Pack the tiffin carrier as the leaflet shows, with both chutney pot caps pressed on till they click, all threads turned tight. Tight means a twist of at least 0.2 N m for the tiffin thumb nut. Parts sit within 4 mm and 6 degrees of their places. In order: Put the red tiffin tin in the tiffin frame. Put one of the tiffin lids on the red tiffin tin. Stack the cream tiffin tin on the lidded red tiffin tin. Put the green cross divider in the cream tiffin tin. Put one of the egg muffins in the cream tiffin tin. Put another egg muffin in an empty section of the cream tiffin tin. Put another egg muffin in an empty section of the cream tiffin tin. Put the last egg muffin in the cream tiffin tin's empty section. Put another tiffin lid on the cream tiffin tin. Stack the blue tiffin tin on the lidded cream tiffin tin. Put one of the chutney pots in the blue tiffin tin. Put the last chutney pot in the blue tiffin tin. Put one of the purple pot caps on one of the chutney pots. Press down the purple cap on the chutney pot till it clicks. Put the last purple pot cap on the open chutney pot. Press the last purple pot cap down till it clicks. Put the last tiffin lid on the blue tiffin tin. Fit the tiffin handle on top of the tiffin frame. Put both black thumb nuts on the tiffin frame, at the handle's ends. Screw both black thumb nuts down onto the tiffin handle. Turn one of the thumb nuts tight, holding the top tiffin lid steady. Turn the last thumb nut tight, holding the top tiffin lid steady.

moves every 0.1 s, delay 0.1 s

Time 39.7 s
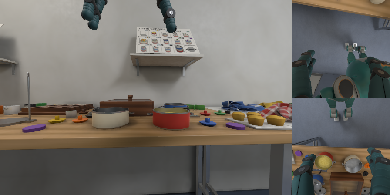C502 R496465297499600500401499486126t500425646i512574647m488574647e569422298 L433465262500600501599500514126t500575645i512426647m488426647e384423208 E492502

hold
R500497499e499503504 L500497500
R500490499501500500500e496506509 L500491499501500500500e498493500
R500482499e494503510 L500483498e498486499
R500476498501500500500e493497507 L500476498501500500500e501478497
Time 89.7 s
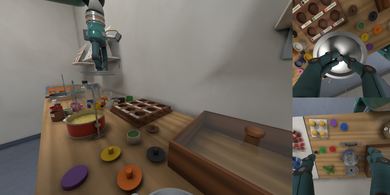C514 R587486205500600500430500572126t500425646i512574647m488574647e596446134 L458498345502600498517498401008t500513645i512490646m488487646e393444308 E546514

L477506491501500502500
L486504494
L493502498
L498501500
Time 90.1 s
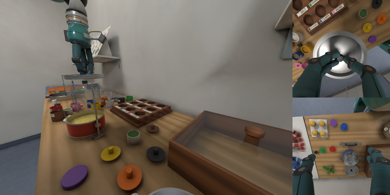C514 R587486205500600500430500572126t500425646i512574647m488574647e596446134 L447501341500600500517500401008t500513645i512490646m488487646e387440297 E546514

hold
hold
hold
Li500503499m500509497
hold
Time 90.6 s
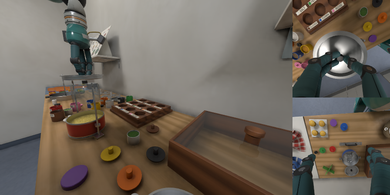C514 R587486205500600500430500572126t500425646i512574647m488574647e596446134 L446501341500600500517500401008t500513645i512490646m488487646e386439297 E546514

hold
L497501497500500501500
L494503495
L494508496501500501500
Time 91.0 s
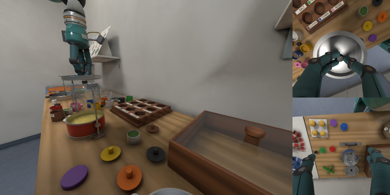C514 R587486205500600500430500572126t500425646i512574647m488574647e596446133 L446502340500600500517500401008t500513645i512489646m488488647e386439296 E546514

L497514497501500501500
L499521499501500502500
L499528500501500502500
L500533501502501501500
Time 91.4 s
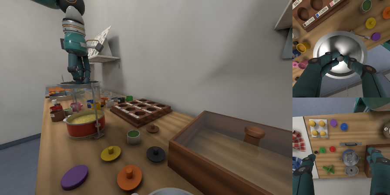C514 R587486205500600500430500572126t500425646i512574647m488574647e596446134 L444509339497600501517501401008t500513645i512489646m488488647e386439296 E546514

L500536500503500501500
L500537500503500502500
L500535500503500502500
L500530500
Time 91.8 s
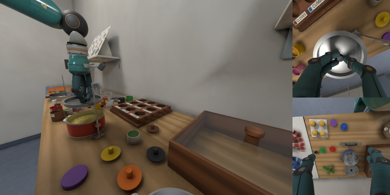C514 R587486205500600500430500572126t500425646i512574647m488574647e596446134 L444525339495600504517505402008t500513645i512489646m488488647e388440299 E546514

L499524500502500501500
L499517500
L500511500
L500508500
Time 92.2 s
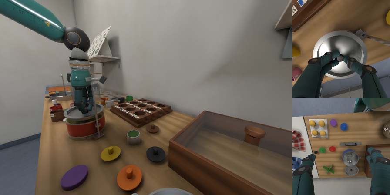C514 R587486205500600500430500572126t500425646i512574647m488574647e596446134 L444535339494600506517507402008t500513645i512489646m488488647e390442303 E546514

L500506500
L501504498
L503503497
L502504498499500499500
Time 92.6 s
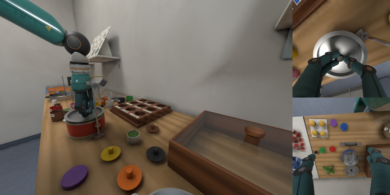C514 R587486205500600500430500572126t500425646i512574647m488574647e596446134 L444537339494600506517507402008t500513645i512489646m488488647e390443304 E546514

L500505500497500498500
L499505501496500497500
L498505502496500497500
L498504501497500498500
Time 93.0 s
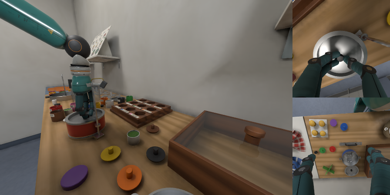C514 R587486205500600500430500572126t500425646i512574647m488574647e596446134 L445540339497600502517503401008t500513645i512489646m488488647e391443305 E546514

L499503500498500499500
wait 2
Lt500494498i500502500m500507497
Lt500498499i500501500m500502499
Lt500501500i500499500m500499500
